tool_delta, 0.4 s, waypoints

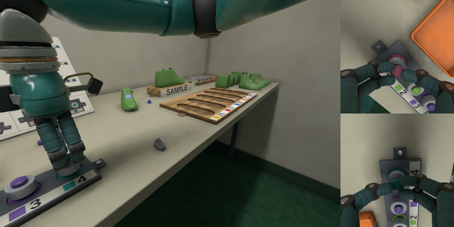R -181 167 205, 1 100 1, 73 0 -68, 8, tips 0 -15 130, 12 12 131, -12 8 131. L -304 167 74, 1 100 1, -10 -1 100, 8, tips 0 14 130, 12 -12 131, -12 -10 131. Base. Head -52 22. Camera 1056, 0 37 93, 100 0 0

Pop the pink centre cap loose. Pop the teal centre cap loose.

R500500504500500500492t500510494i500489493m500491494 L500500504500500500492t500490495i500510494m500508495 B500500500
